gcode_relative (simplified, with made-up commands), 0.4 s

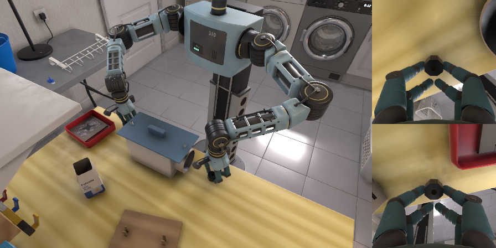R 485 -121 34, -9 0 -100, -1 -100 0, 27, tips 19 -22 131, 19 22 131, -19 9 127, -19 -8 127. L 423 340 34, -8 3 -100, -30 -95 0, 27, tips 19 21 131, 19 -22 131, -19 -9 127, -19 9 127. Base. Camera 842 609 756, -50 -51 -69, -71 71 -1

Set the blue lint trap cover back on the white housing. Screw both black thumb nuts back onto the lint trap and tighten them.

T1 G91 G1 X-0.1 Y0.3 Z20.4 A0.1 B-0.3 C1.3 S12.4
T2 G91 G1 X0.6 Y-0.6 Z18.1 A0.0 B0.0 C0.2 S12.9
